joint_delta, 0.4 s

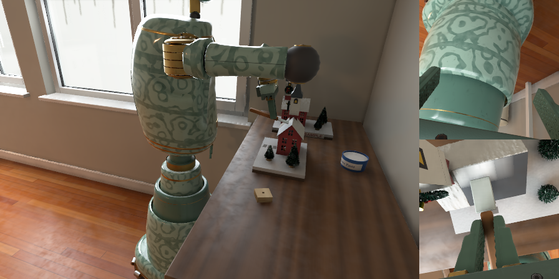R joints 98 19 -95 126 -142 114 84, 362 -46 997, 24 -6 -97, -25 -97 0, 13. L joints -42 18 14 93 -136 78 -149, 45 292 626, -1 -58 -82, 100 0 -1, 110. Torso joints 339. Base. Camera 203 -1008 1323, -7 91 -41, 100 9 1

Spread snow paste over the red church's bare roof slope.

R496496501492503497498488 B500500500
